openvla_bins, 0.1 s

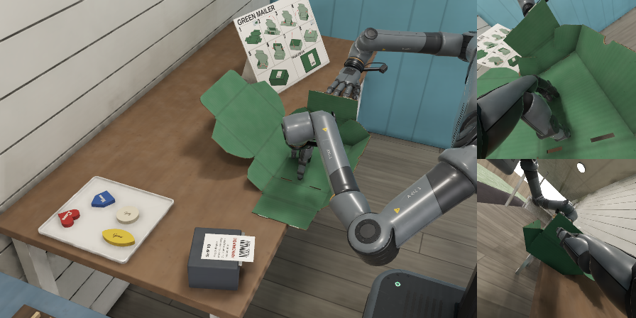R 337 -164 1615, -23 95 23, -44 11 -89, 28, tips 58 103 74, 33 140 100, 6 154 100, -22 144 97. L 186 21 1447, -1 80 60, -24 58 -78, 66, tips 17 -6 124, 27 -88 125, 6 -90 124, -17 -91 121. Base. Camera 1682, 1 -80 -60

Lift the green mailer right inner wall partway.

127 120 121 128 129 127 68 128 128 128 128 128 128 128 128 128 128 128 128 128 128 128 128 128 128 188 128 128 128 128 128 128 128 128 128 128 128 128 128 128 128
